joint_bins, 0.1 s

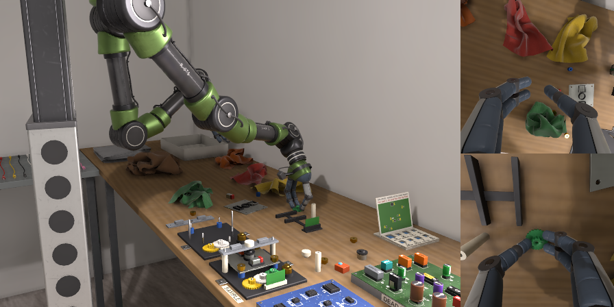R joints -27 37 40 -38 -87 -73, 623 -22 820, 0 2 -100, -26 96 2, 17, tips 0 -17 145, 12 17 147, -12 17 147. L joints 22 -2 126 45 -106 99, 467 290 1005, 27 5 -96, 29 -96 3, 20, tips 0 20 146, 12 -18 147, -12 -18 147. Torso joints 690. Base. Camera -59 -1327 1330, 31 92 -22, 95 -32 -2

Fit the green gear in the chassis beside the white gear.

128 123 142 128 121 122 4 128 128 128 128 128 128 128 128 128 128 128 128 128 128 128 41 128 128 128 128 128 128 128 128 128 128 128 128 128
